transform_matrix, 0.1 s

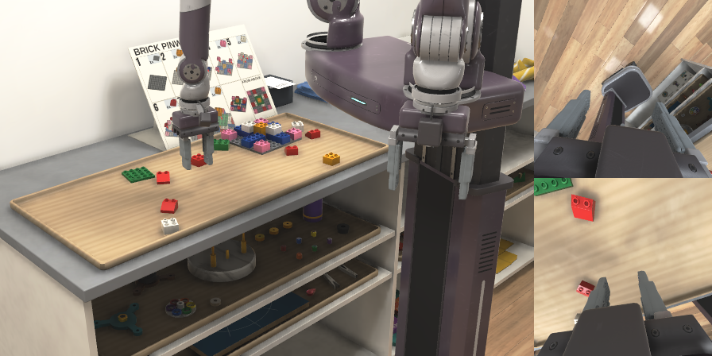R 321 -346 90, 0 -1 -100, -100 -9 1, 44. L 188 337 280, 1 1 -100, 71 -71 0, 94. Base. Camera 837 1161 742, -38 -83 -40, -91 42 -1
right matrix: 0.094 -0.996 -0.004 0.321 -0.995 -0.094 -0.012 -0.346 0.012 0.005 -1.000 0.090; gripper: 0.044
left matrix: 0.706 0.708 0.007 0.188 0.708 -0.706 0.008 0.337 0.011 -0.001 -1.000 0.280; gripper: 0.094
base: 0.000 0.000 0.000

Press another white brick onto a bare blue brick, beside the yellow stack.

right matrix: 0.042 -0.999 0.009 0.361 -0.999 -0.042 -0.002 -0.298 0.002 -0.009 -1.000 0.090
left matrix: 0.706 0.708 0.008 0.188 0.708 -0.706 0.007 0.337 0.011 0.001 -1.000 0.280
